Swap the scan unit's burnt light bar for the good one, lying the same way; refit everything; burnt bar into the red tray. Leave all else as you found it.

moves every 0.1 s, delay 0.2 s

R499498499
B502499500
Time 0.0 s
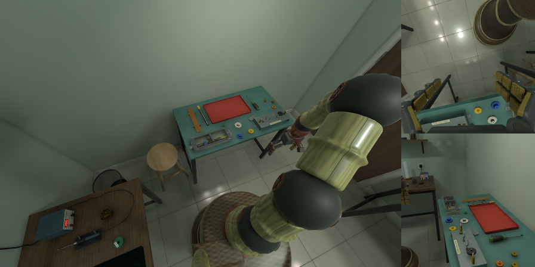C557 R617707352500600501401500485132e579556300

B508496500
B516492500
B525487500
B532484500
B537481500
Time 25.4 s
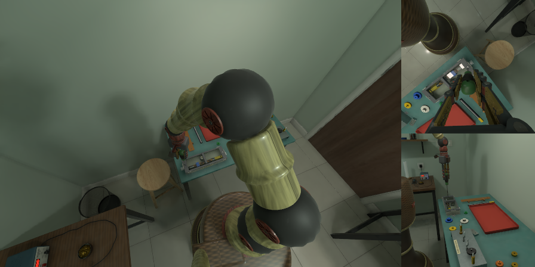C557 R470696339499600500401499515031e512546288

R506501502500437501500
R505501502500437500500
R504501503500437500500
R503501503500437500500
R502501504500437500500
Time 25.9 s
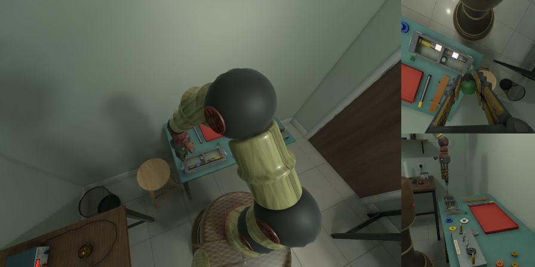C557 R473696340499600499442499419031e513546288

R501501503500437500500
R500501503500437501500
R499501503501437501500
R498501502501437501500
R497501502501437500500
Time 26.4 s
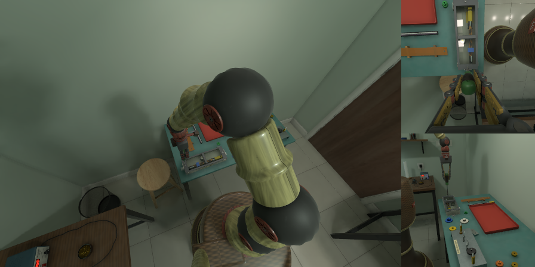C557 R473696342501600499546499411031e512546289

R497501501500436501500
R497501500500436501500
R497500499500441501500
R498497498501462501500
R500494499501488501500
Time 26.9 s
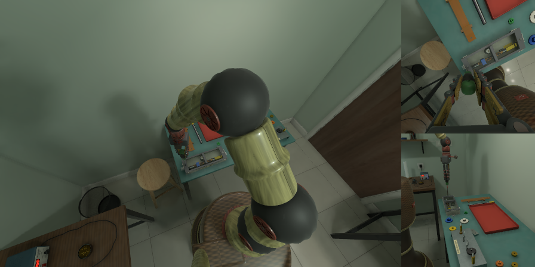C557 R471696344501600500600499502031e511547290

R503494499501521501500
R505495500500546500500
R507498499500559500500
R506498498500562500500
R505498496501562500500
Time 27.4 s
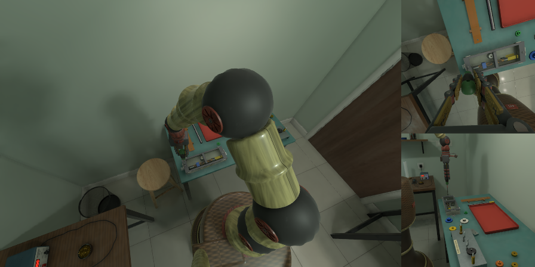C557 R471695343501600500600499503031e512546289

R504498496501562499500
R504498495500562500500
R503498494500562500500
R502498494500562500500
R501499494500562500500
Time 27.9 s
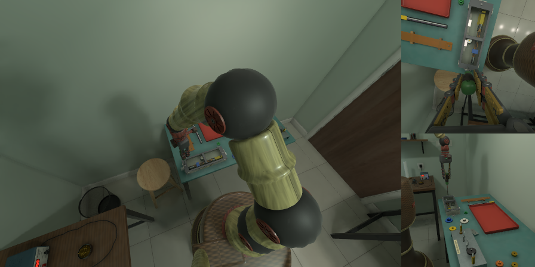C557 R473695342501600500548499412031e513546288

R500499495500562500500
R499498495500562500500
R498497496501562500500
R497498496501562500500
R497498497500562500500
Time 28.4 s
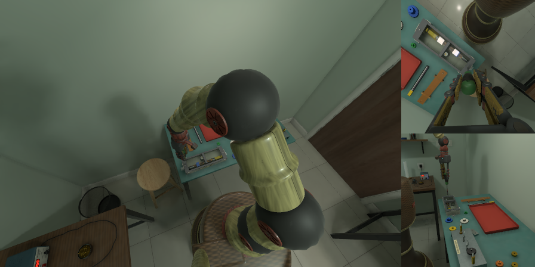C557 R473695340500600499444499417031e514545287

R496498498500562501500
R496498500501562501500
R497498501501562500500
R497498501501562500500
R497498502500562500500
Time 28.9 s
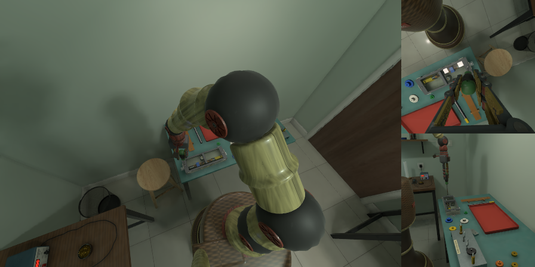C557 R471695339499600500401499513031e513545286

R498498503500562500500
R499499504501558500500
R500502502501538500500
R501504499501511500500
R502503497500478500500
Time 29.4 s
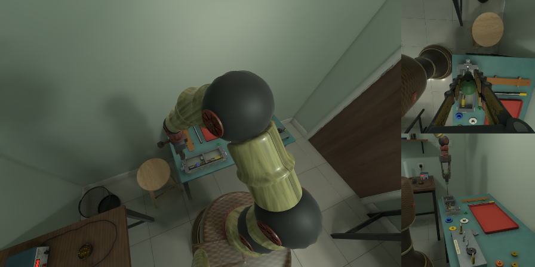C557 R469695341500600501465499594031e512546287

R503500496500457501500
R503501497500465501500
R502501498500484501500
hold
hold
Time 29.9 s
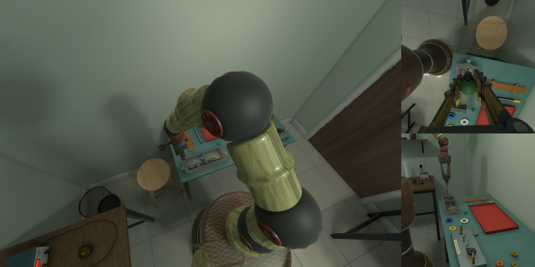C557 R469696340499600501441499581031e512546288

R502501498501475500500
R504501496500451500500
R505501496500438501500
R506500497500437501500
R506501499500437501500
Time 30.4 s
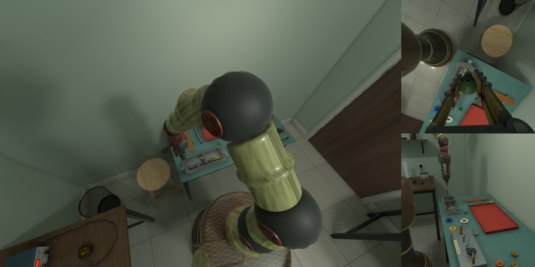C557 R470696340500600500417500555031e512546287

R506501500500437500500
R505501501500437500500
R505501501500437500500
R505501502500437501500
R505501503500437501500
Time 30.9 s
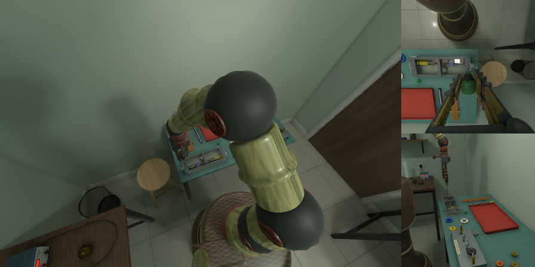C557 R472696339500600499413499451031e513546287

R503501503500437501500
R502501503500437500500
R501501503501436500500
R500501503500436501500
R499501503500437501500
